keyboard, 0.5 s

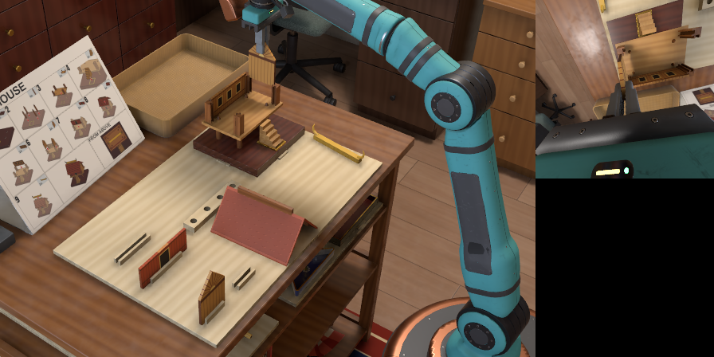R 9 1010 1703, 0 100 0, -56 0 -83, 5. Base. Camera 2116, 1 64 76, 100 -2 0

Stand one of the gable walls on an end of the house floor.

> f12 s1 x5
